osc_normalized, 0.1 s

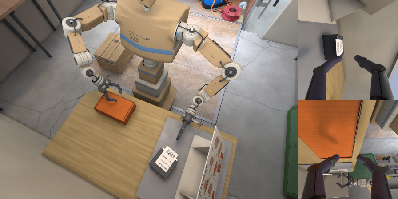R 455 -5 990, -7 56 -83, -100 -1 7, 44, tips 0 -31 146, 0 30 146. L 528 444 997, 99 -5 -10, 10 -1 99, 32, tips 0 24 146, 0 -24 147. Base. Camera 741 411 1833, -37 -23 -90, -46 89 -4

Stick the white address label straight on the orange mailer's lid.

[0.014, -0.006, -0.002, 0.000, 0.000, 0.000, 0.29, 0.000, 0.000, 0.000, 0.000, 0.000, 0.000, 0.005, -0.005, 0.000, 0.000, 0.000, 0.000, 0.50, 0.000, 0.000, 0.000, 0.000, 0.000, 0.000, 0.000, 0.000, 0.000]
